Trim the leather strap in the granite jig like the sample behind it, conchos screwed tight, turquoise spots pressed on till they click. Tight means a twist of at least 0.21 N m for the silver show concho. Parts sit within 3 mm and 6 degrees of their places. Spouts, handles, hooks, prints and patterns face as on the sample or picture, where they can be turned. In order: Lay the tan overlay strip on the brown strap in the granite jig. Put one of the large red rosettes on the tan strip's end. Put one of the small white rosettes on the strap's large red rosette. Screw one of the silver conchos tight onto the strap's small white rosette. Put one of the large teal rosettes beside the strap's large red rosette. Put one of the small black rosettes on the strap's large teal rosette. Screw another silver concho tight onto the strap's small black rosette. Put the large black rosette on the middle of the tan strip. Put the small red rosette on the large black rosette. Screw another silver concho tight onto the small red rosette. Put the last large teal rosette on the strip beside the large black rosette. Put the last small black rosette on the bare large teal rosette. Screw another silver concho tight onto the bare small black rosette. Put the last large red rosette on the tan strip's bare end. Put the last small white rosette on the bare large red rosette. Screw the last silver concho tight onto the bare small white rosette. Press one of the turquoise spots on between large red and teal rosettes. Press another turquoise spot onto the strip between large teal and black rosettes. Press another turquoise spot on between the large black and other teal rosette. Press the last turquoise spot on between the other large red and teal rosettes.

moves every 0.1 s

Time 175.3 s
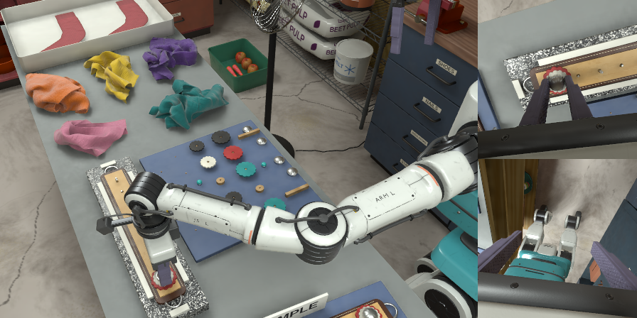C545 R618665518506595469584512554128e686618531 L460719378500600500461500592029e533656361

L501501501500521500500
L501501501500541500500
L500501501500548499500
L500501501500548499500
L500501501500549500500
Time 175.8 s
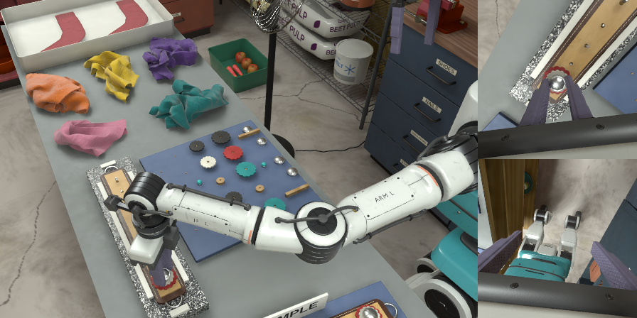C545 R618665519506595469584512554128e686618531 L460720378500600500535500594029e533657361

L500501501500546500500
L500501501500528500500
L500501501500510500500
hold
hold
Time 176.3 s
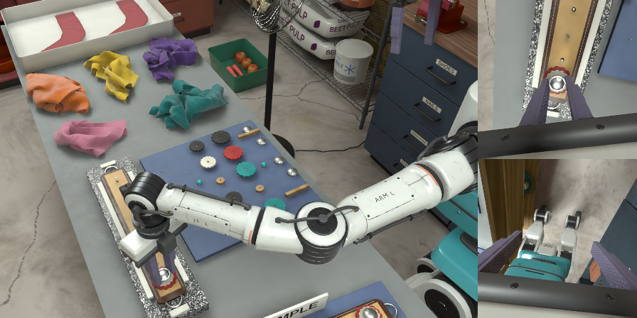C545 R618665519506595469584512554128e686618531 L460720378500600500565500576029e533657361

L500501501500520500500
L500501501500540500500
L500501501500548500500
L500501501500549500500
L500501501500549500500
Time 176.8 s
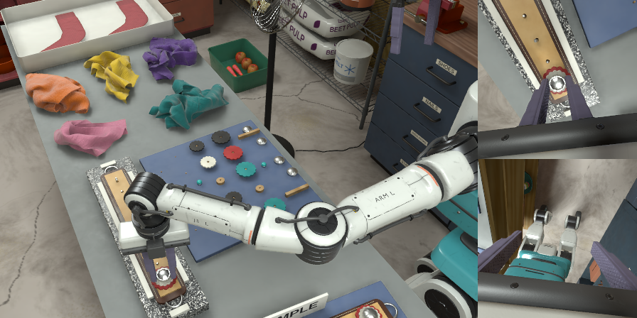C545 R618665519506595469584512554128e686618531 L460720378500600500599500511029e533657361

L500501501500545500500
L500501501500529500500
hold
hold
hold
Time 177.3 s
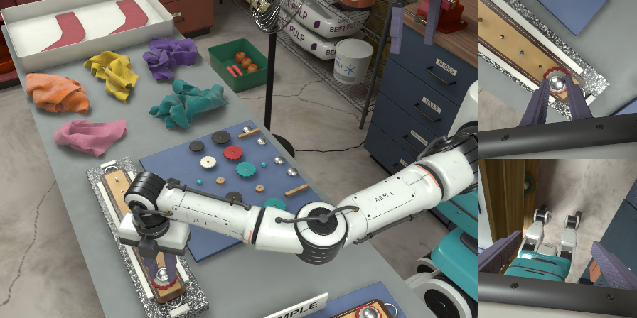C545 R618665519506595469584512554128e686618531 L460720378500600500597500478029e533657361

L500501501500522500500
L500501501500542500500
L500501501500549500500
L500501501500550499500
L500501500500550500500
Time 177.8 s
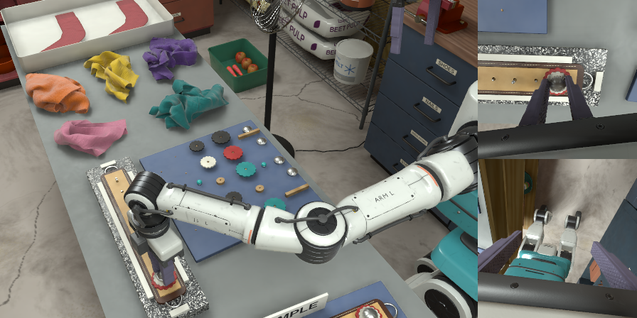C545 R618665519506595469584512554128e686618531 L460720379501600500556500417030e533657361

L499501500500547500500
L499501500500530500500
hold
L500501501500503500500
hold
L500500501500502500510
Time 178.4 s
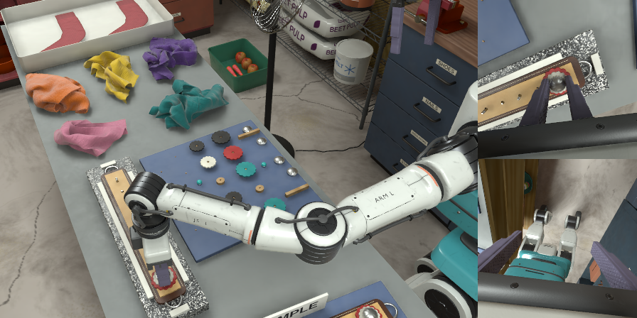C545 R618665519506595469584512554128e686618531 L460720378500600500525500403029e533657361

L500500501500502500508
hold
hold
L500500499500500500500
hold
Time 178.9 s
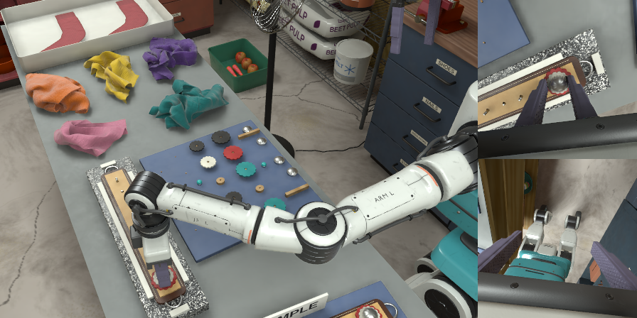C545 R618665519506595469584512553128e686618531 L460720379500600500523500403037e533657361

hold
hold
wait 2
L500496500
L500490500
L500484500
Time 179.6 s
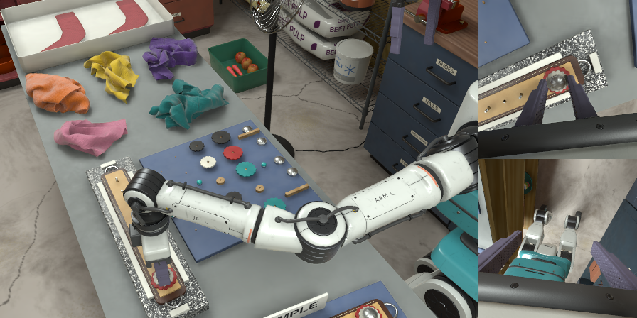C545 R618665519506595469584512554128e686618531 L460717378500600500523500403037e533657361

L500481500
L500483500
L500487500
L500492500
L500495500
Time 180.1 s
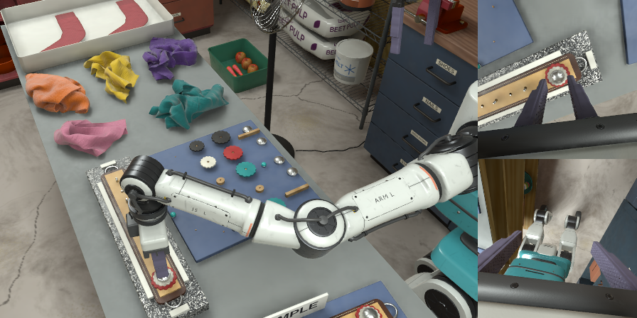C545 R618665519506595469584512554128e686618531 L460710378500600500523500403037e532656363

hold
L500499500
hold
hold
B502500500
B510500500
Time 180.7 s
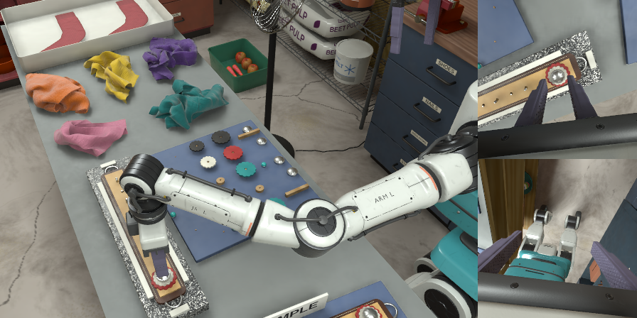C545 R617665519506595469584512554128e686618532 L460709379500600500523500403037e532656363

B525500500
B539500500
B545500500
B541500500
B529500500
